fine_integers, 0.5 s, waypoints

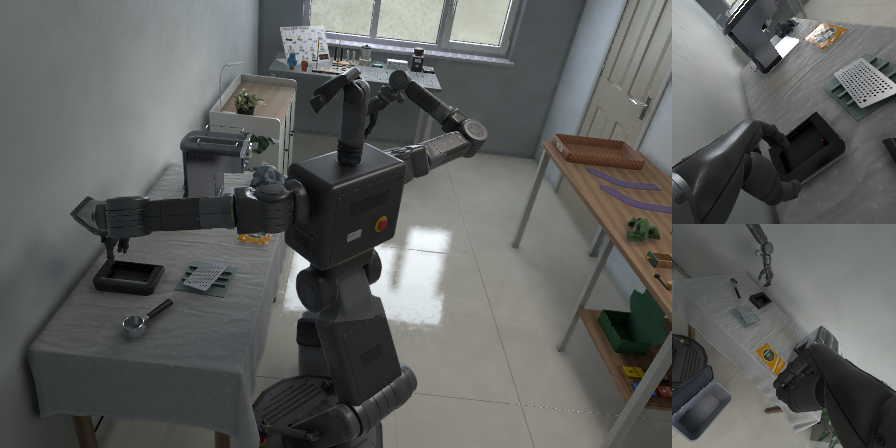R 304 -390 1213, 1 0 -100, 58 82 0, 0, tips 13 43 124, 22 50 126, 3 51 126, -12 51 122, -28 53 110. L 517 431 905, -3 7 -100, -66 74 7, 49, tips 15 -15 124, 24 -79 125, 6 -80 125, -10 -40 66, -21 -39 59. Base. Camera -830 869 1887, 59 -61 -53, -67 -73 10
30406,-38951,121310,9478,29887,8,0,1292,4264,12353,2193,5015,12560,349,5073,12580,-1227,5063,12178,-2776,5333,10963,51660,43139,90537,11182,-29319,-1201,4942,1544,-1538,12448,2371,-7936,12534,635,-8023,12521,-970,-4034,6571,-2090,-3943,5909,0,0,0

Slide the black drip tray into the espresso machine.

30436,-38949,121294,9477,29885,13,10,1357,4451,12209,2147,4830,12464,396,4949,12580,-1227,5078,12185,-2769,5330,10964,53015,42817,83382,11595,-28779,-1241,5150,1547,-1357,12447,2345,-8047,12533,632,-7996,12521,-973,-4059,6617,-2062,-3946,5923,-11,-10,1
